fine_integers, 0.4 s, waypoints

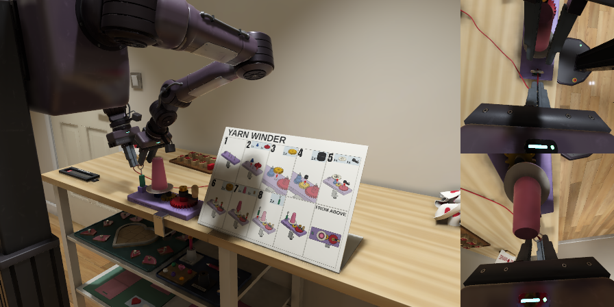R 345 161 143, 3 57 -82, -100 6 0, 22. L 340 224 120, 3 -34 -94, -100 -8 0, 1. Base. Camera -313 -759 482, 74 61 -28, 64 -77 -2
34524,16121,14297,-18063,19227,5726,2192,34021,22390,12016,21205,-19582,3736,143,0,0,0

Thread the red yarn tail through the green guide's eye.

34515,16785,12190,-18057,19219,5722,2192,34087,20916,12373,21198,-19571,3742,37,1,0,2
